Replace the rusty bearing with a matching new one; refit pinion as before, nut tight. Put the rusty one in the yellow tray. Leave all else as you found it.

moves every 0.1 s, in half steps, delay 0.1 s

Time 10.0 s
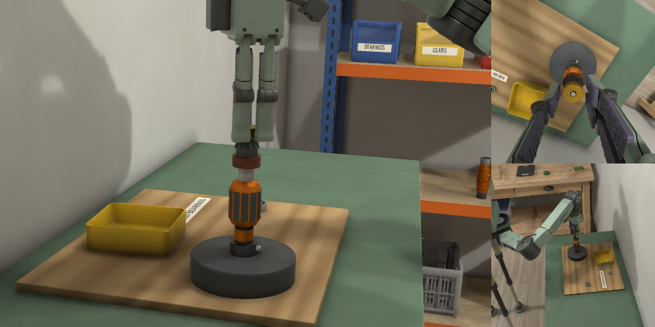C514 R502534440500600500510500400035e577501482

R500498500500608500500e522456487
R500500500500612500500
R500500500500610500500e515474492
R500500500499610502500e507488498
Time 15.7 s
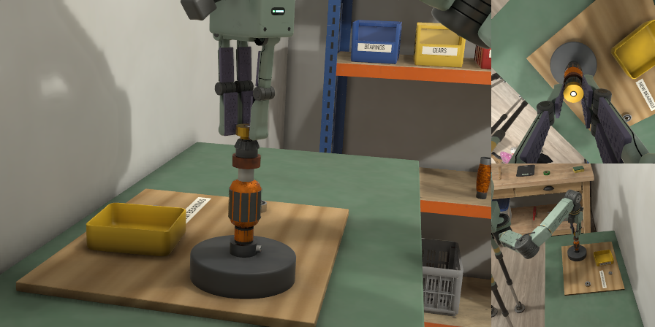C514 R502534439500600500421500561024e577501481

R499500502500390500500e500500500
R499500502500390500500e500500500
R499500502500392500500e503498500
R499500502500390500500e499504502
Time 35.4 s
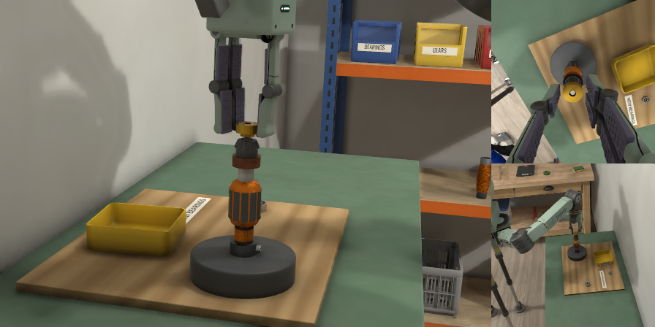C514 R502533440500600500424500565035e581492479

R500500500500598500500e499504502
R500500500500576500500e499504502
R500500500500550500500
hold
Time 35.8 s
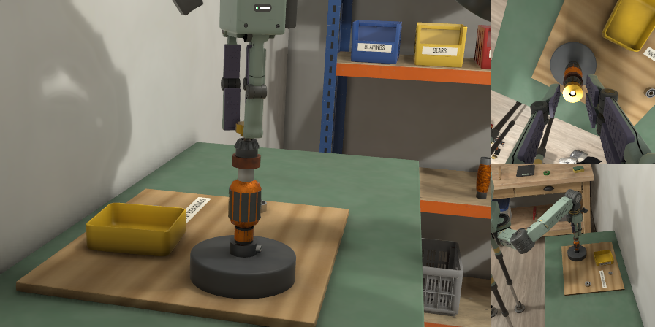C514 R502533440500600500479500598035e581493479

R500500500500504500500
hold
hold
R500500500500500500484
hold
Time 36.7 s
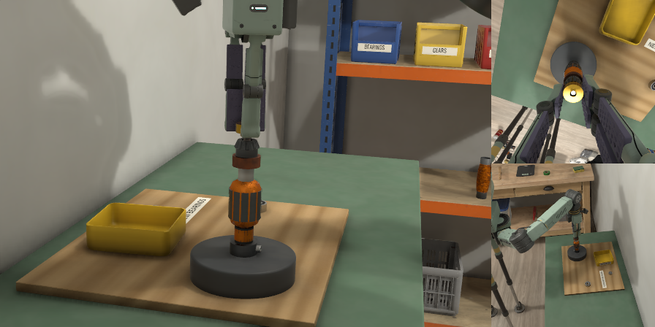C514 R502533439500600500484500599024e582492479

hold
hold
R500498500500488500500
R500498500500466500500
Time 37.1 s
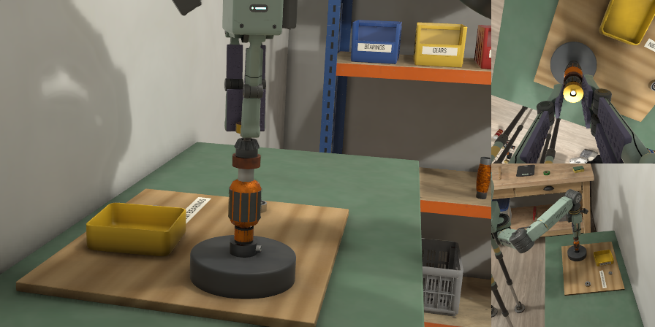C514 R502533439500600500481500598024e581492479

R500498500500438500500
R500498500500412500500
R500498500500398500500
R500498500500392500500
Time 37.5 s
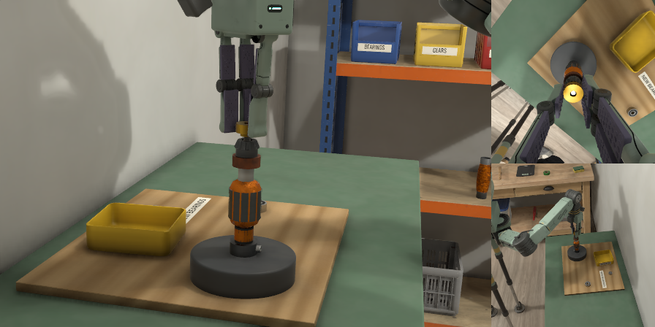C514 R502533439500600500429500570024e578499481

R499498502499390502500e495512503
R499498502499392502500e499502502
R500498500500394500500e501494498
R500496500500394500500e498500499
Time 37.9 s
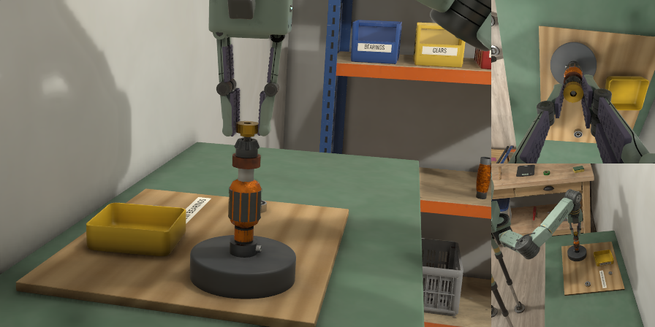C514 R502533440500600500400500496024e577501481

R500496500499392502500e503496500
R500494500499390502500e497502500
R500494500499392502500e501494498
R500494500499390502500e503490497
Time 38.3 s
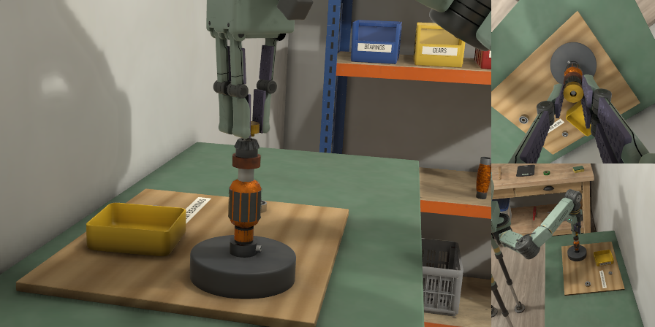C514 R502533440501600500434500424024e577501481

R500494500499392502500e504492498
R500494500499392502500
R500494500499404502500
R500494500499426502500e490516502
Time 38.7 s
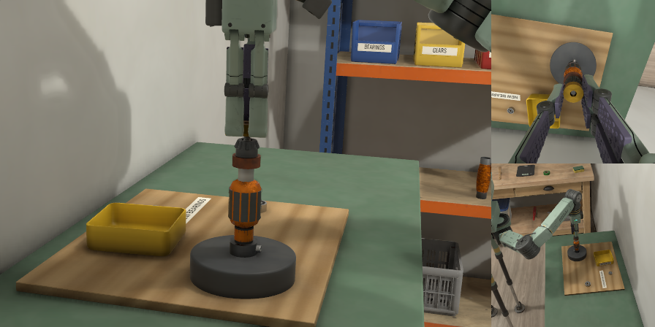C514 R502533440500600500507500400024e575504482

R500496500500454500500e501496498
R500500500500478500500
hold
hold
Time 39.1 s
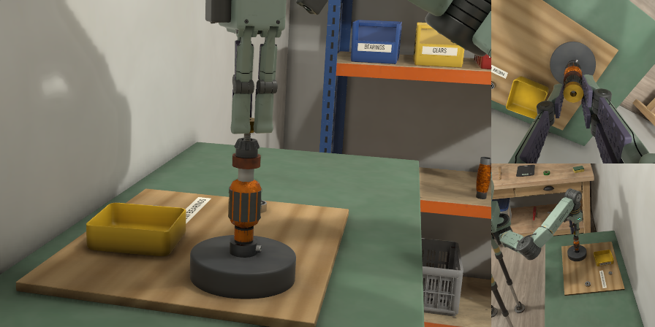C514 R502532440500600500528500404024e576503482

hold
R500490500
R502478501500502500500
R506464508500506500500
R513460522501508498500
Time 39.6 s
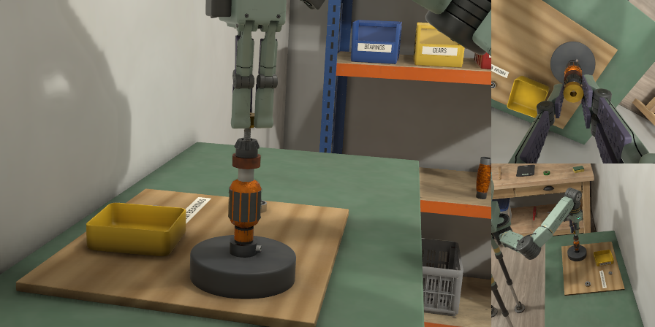C514 R502529440500600499527500404024e576501481

R526472546500510500500
R540494567500510500500
R547516580500510500500e570514526
R547532580500510500500e584500519
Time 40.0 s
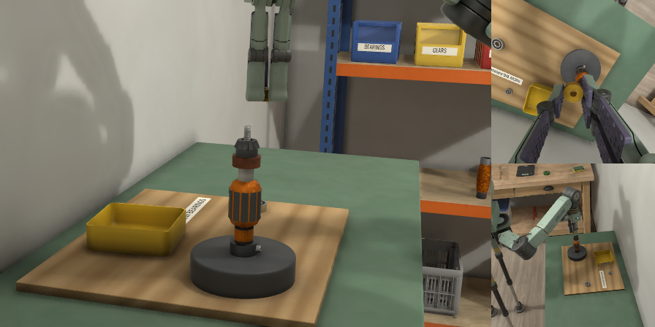C514 R509525451500600500519500402024e587502485

R540556566501510498500e575508517
R531576550501510498500e555532519
R518592531500510500500e538548520
R510600516500510500500e525550517
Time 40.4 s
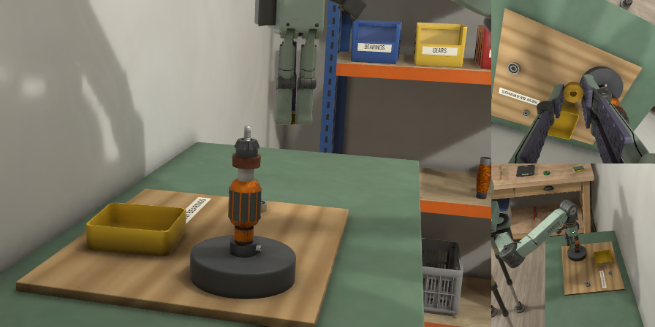C514 R517539464500600500512500401024e600508489

R503602505500508500500e517552514
R500602500500508500500e509548511
R500598500500510500500
R500586500502510501500
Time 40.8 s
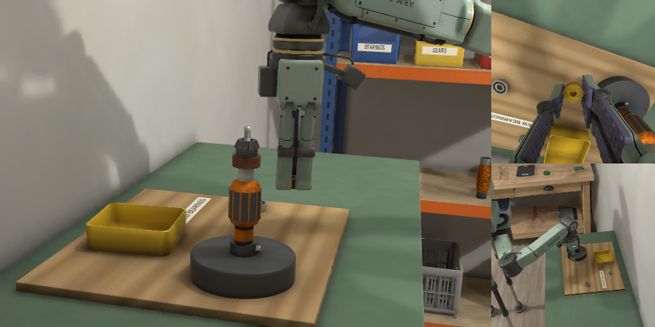C514 R517561466500600500505500400024e603518491

R500566500502508501500
R501548498500506500500
R500528500
R500516500
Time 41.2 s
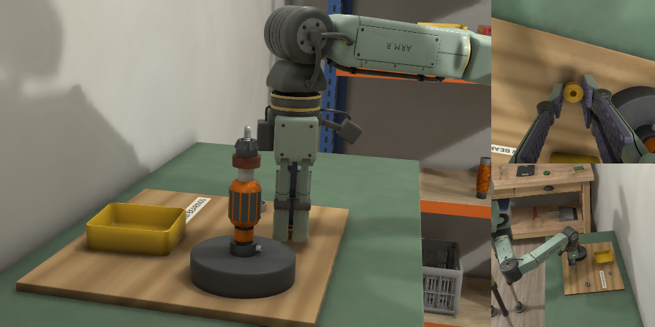C514 R517575466500600500499500400024e603524492

hold
R500502500
hold
hold
R500500500
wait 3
R500500500500500500518
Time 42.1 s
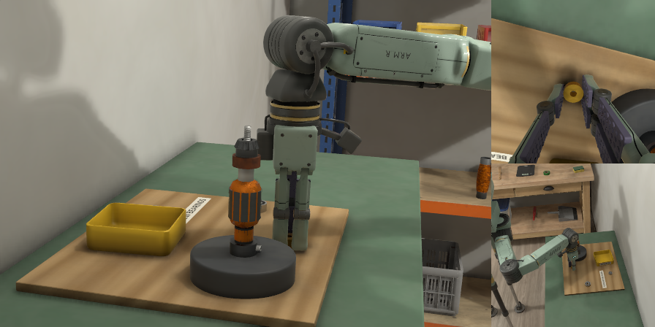C514 R517576466500600500500500400024e603524492

hold
hold
hold
hold
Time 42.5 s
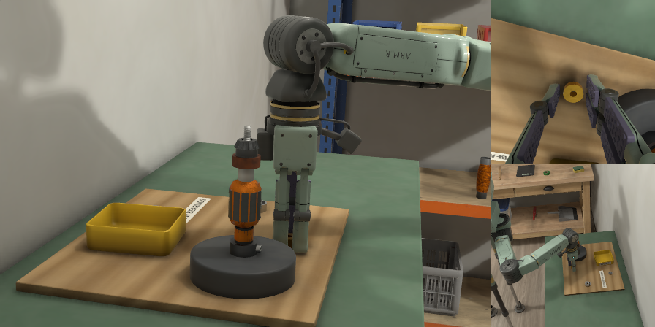C514 R517576466500600500500500400042e603524492

hold
R500496500
R500488500
R500472500
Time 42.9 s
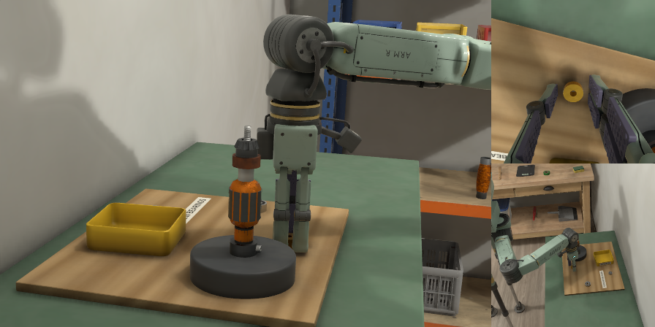C514 R517575466500600500499500400042e603523492

R500448500
R500428500
R500410500
R498404499
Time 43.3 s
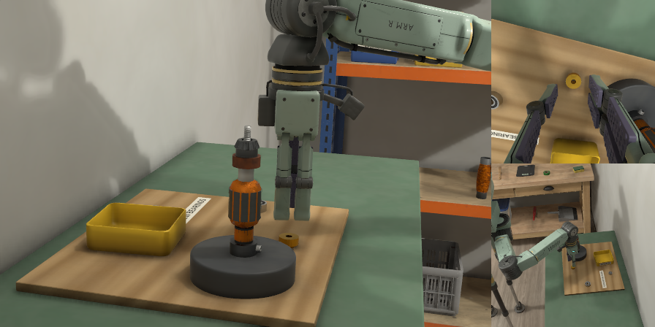C514 R517560466500600500499500400042e603516491

R498400499
R497398495
R492404485
R482410472
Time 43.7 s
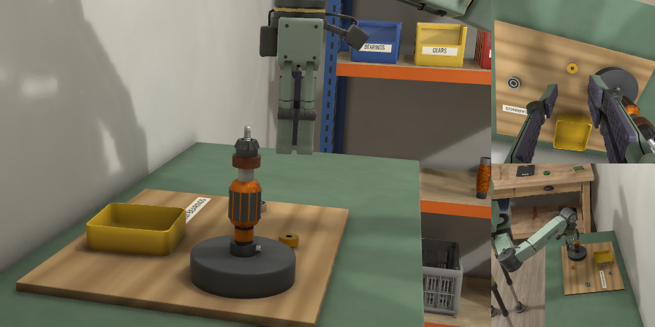C514 R517538464500600500499500400042e599505488

R471420451
R461442435e445452471
R452464421e437458469
R453484420
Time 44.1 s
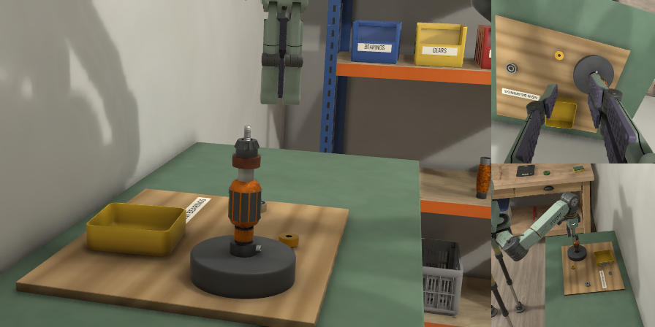C514 R509525451500600500500500400042e587495482

R460502433
R472516452
R485522474
R495520490
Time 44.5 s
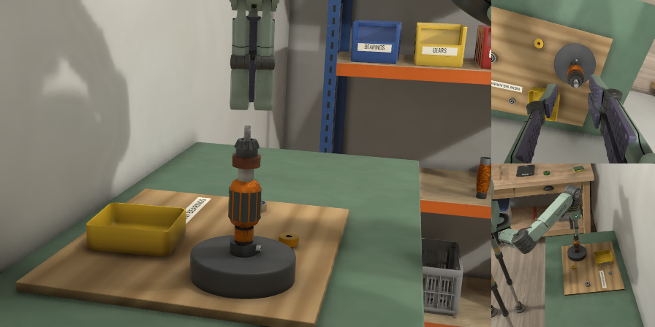C514 R502527440500600500499500400042e579494479

R498510499
hold
hold
R500512500
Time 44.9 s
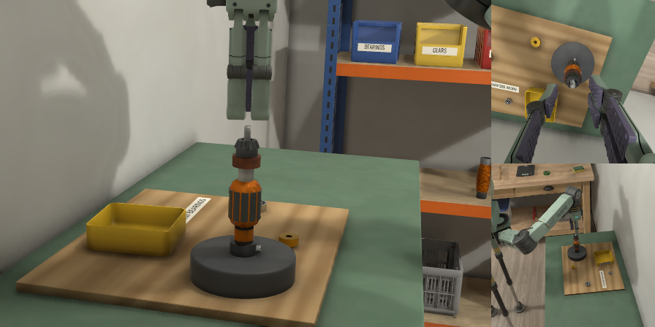C514 R502528439500600500499500400042e578495479

R500524500
R499538502
R499544502
R500540500
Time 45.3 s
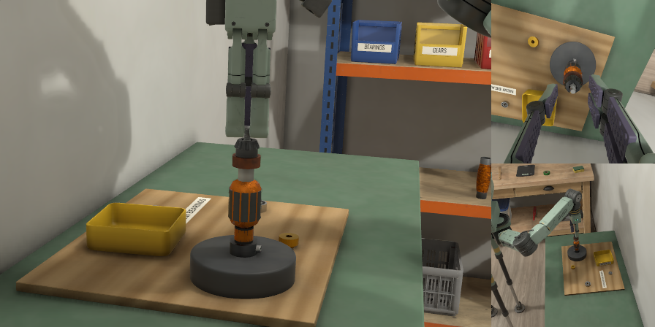C514 R502535440500600500500500400042e579498481

R500528500
hold
R500502500
hold
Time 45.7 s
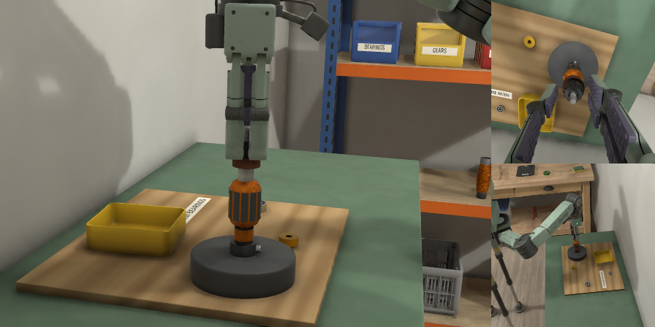C514 R502539440500600500499500400042e579500482

hold
R500500500500500500476
hold
hold
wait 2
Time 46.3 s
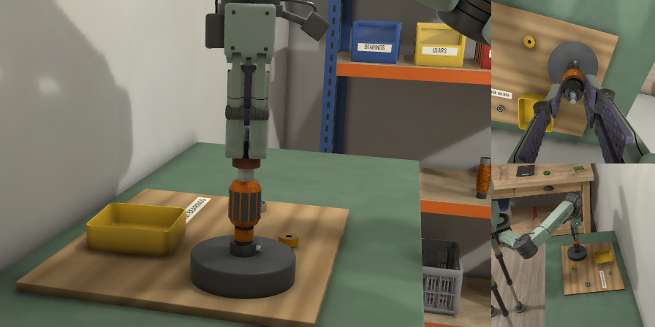C514 R502539440500600500499500400024e579500482

hold
hold
hold
R500494500
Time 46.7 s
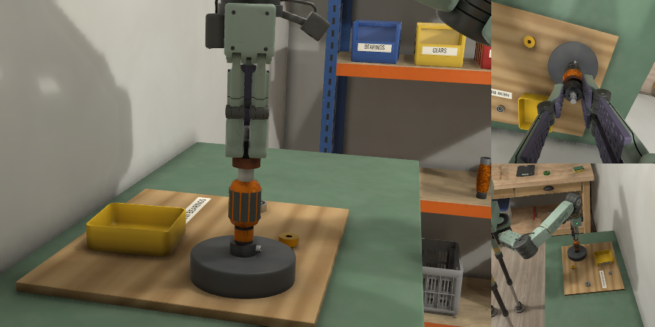C514 R502539440500600500499500400023e579500482

R500482500
R500462500e504476490
R502440501500502500500
R501438511500504500500
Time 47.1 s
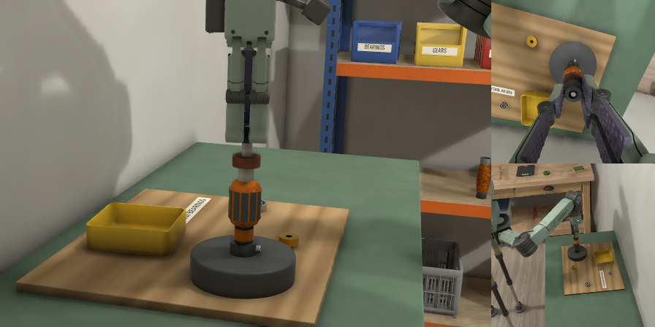C514 R502531440500600500499500400023e579496480

R499456531500504500500
R496484560
R495508585500504500500
R496530594
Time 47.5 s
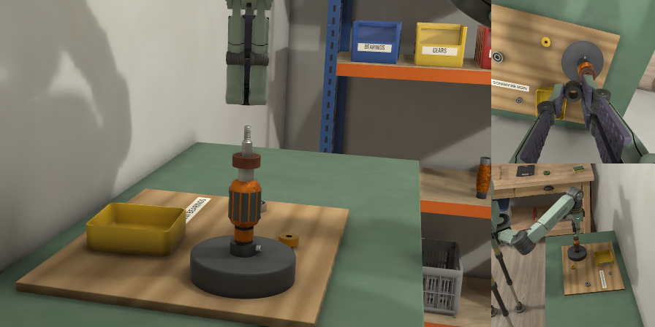C514 R501526451500600499496499400023e581496481

R497552595502504501500
R499572578
R499590557502504501500e521540521
R498600533
